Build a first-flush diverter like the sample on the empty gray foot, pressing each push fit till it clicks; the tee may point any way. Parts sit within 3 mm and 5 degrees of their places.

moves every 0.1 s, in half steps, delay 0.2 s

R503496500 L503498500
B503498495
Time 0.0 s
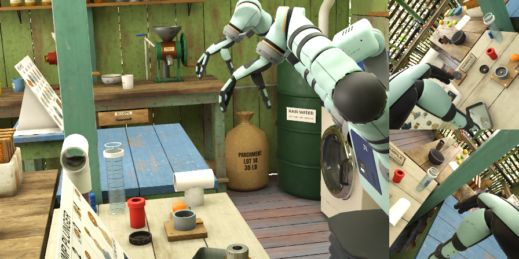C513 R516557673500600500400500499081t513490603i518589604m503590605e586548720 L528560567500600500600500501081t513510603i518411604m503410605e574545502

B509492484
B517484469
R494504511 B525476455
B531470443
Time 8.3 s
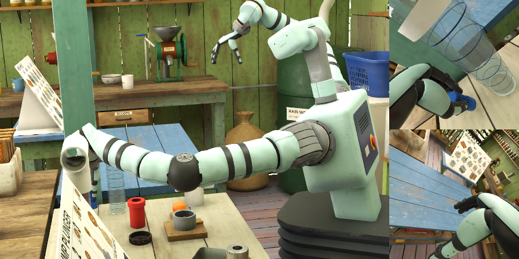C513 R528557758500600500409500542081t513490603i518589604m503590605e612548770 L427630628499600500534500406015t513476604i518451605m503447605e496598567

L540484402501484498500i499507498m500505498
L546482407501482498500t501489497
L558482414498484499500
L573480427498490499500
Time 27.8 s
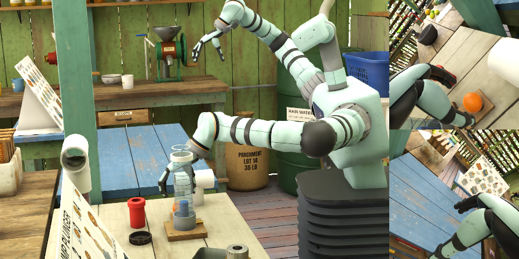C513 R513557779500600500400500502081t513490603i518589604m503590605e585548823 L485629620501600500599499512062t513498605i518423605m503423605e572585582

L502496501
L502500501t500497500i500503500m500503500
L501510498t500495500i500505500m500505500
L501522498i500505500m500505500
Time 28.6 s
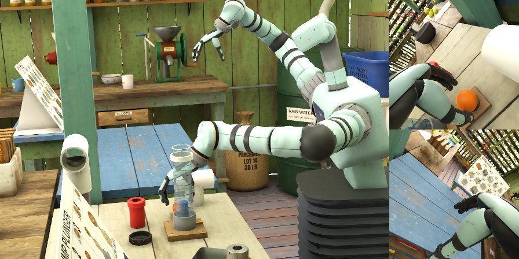C513 R513557779500600500400500502081t513490603i518589604m503590605e585548823 L485636620500600500599500512050t513492605i518430605m503430605e572588582

L503508500t500496500i500505500m500505500
Lt500496500i500505500m500505500
Lt500496500i500505500m500505500
Lt500496500i500505500m500505500
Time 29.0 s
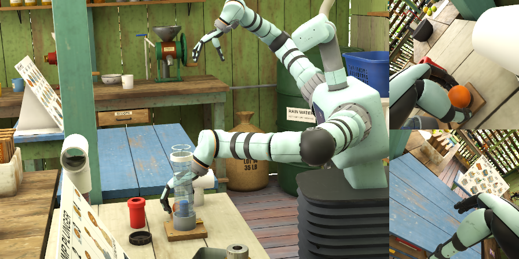C513 R513557779500600500400500502081t513490603i518589604m503590605e585548823 L485640620500600500599500512038t513487605i518437605m504437605e572589582

L502498501t500496500i500505500m500505500
Lt500501500i500499500m500505500
Lt500499500i500501500m500501500
Lt500494499i500504499
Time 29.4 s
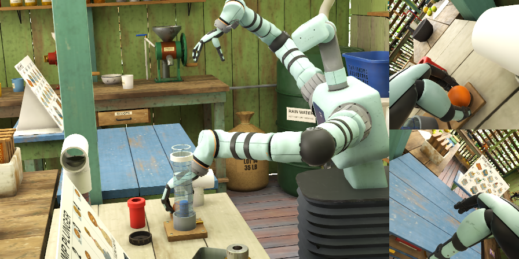C513 R513557779500600500400500502081t513490603i518589604m503590605e585548823 L485640620500600500599500513034t513486605i518439606m503441605e572589582

Lt501488498i500508499m500502499
Li500507499
Li500507499m500504499
hold
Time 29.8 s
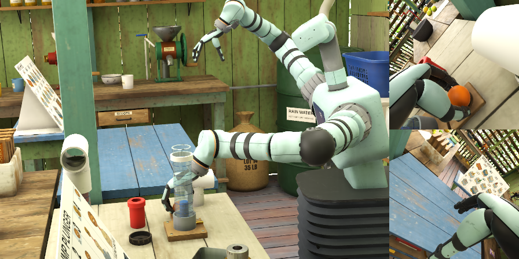C513 R513557779500600500400500502081t513490603i518589604m503590605e585548823 L485640620500600500599500513032t513484604i518439606m503441605e572589582

L503494500t501489499i499508499m500504499
L503480500t501489498i499508498
L502460501500498500500
L502434501500492500500t501488498
L503412500500488500500i500508498
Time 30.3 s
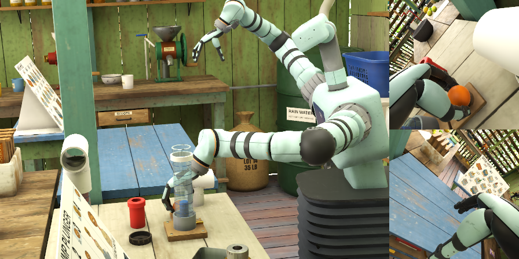C513 R513557779500600500400500502081t513490603i518589604m503590605e585548823 L486637620500600500599500513032t513485604i517440606m503441605e572588582

L504398498500484500500
L504392495500480500500t501487498m500504499
L502388491498478499500t501486497i500509498
L503388487498478499500
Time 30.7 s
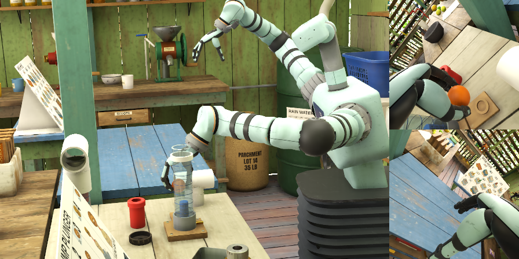C513 R513557779500600500400500502081t513490603i518589604m503590605e585548823 L486618619500600501597500523032t513485604i518440605m503441605e571580583

L506390482500478500500
L507394475499478502500m501505498
L509410462497480500500
L512430448498482499500
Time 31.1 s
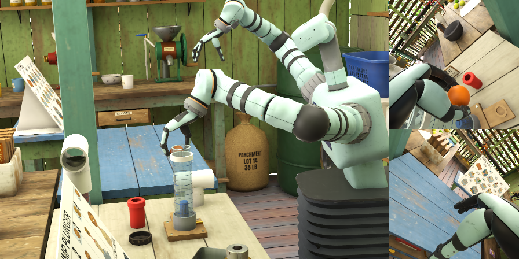C513 R513557779500600500400500502081t513490603i518589604m503590605e585548823 L486591615500600500591500541031t513484604i518440605m503441605e568572587

L512454431500482500500
L513480424500484500500
L513504437499490502500
L509518459
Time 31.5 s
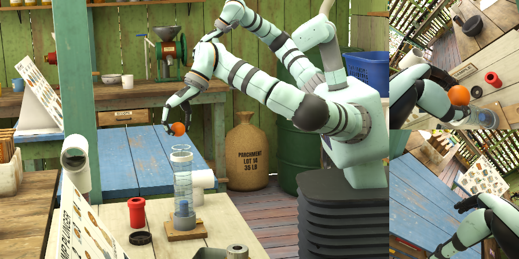C513 R513557779500600500400500502081t513490603i518589604m503590605e585548823 L488581603500600501585500552031t513484604i518440605m504442605e571569586

L506524482
L504526495
L503516500
hold
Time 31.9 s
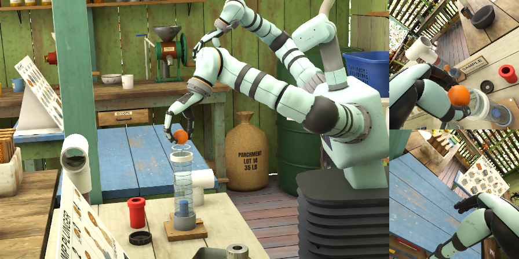C513 R513557779500600500400500502081t513490603i518589604m503590605e585548823 L490586595500600500584500554031t513484604i518440605m504442605e575571584

hold
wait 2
Lt500493499i499505499m500502499
Lt500501500i500501500m500501500
L502496501i500499500m500499500
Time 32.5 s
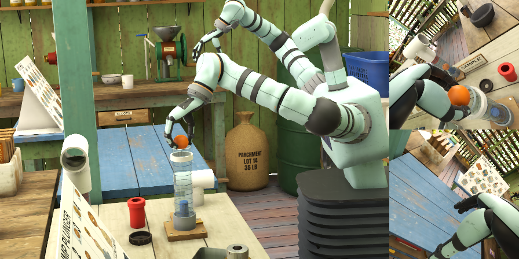C513 R513557779500600500400500502081t513490603i518589604m503590605e585548823 L490587595500600500584500554032t513485604i518440605m504441605e575571583

Lt500501500i500498500m500498500
Lt500501500i500497500m500497500
Lt500502500i500497500m500497500
Lt500508500i500491500m500490500
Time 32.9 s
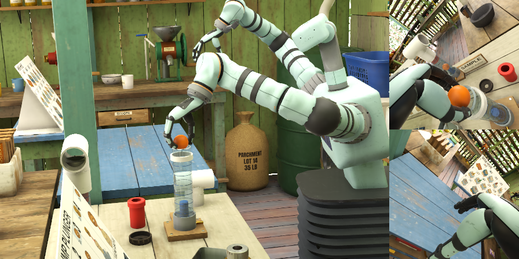C513 R513557779500600500400500502081t513490603i518589604m503590605e585548823 L489587595500600500584500554036t513487604i518438605m504440605e575571583

Lt500512500i500486500m500485500
Lt500513500i500485500m500484500
hold
Lt500504500
